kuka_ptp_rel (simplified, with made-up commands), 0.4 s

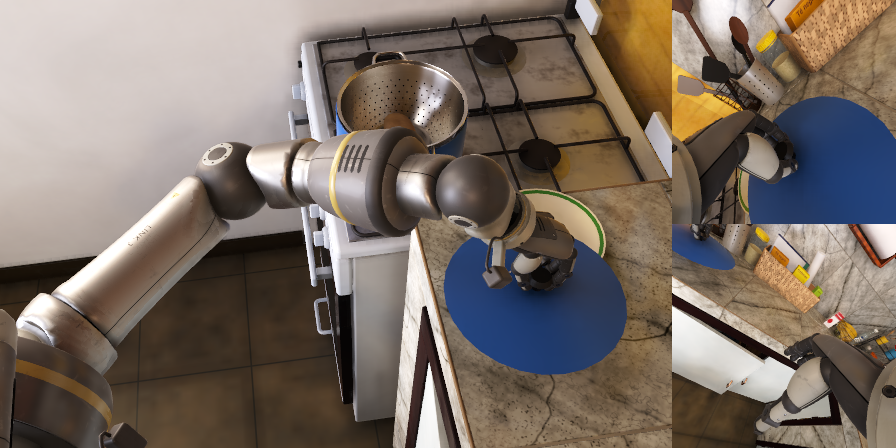R joints 159 19 -72 123 -86 106 -76, 509 30 1112, 0 0 -100, 100 0 0, 81, tips 13 -10 103, 18 89 104, 3 90 105, -11 90 102, -24 88 86. L joints -48 116 105 86 68 -81 37, 774 416 1023, 0 0 -100, -96 -30 0, 10, tips 13 -27 104, 18 -52 105, 3 -48 105, -10 -45 102, -23 -46 92. Torso joints 101. Camera 613 -87 1761, -10 61 -79, 99 12 -3

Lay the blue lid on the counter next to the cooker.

R: PTP_REL {A1 0.06, A2 -0.14, A3 0.00, A4 -0.06, A5 0.04, A6 0.04, A7 0.07}
L: PTP_REL {A1 -0.71, A2 7.42, A3 -3.29, A4 -1.14, A5 -0.78, A6 3.15, A7 2.92}
L: GRIP(0.0)
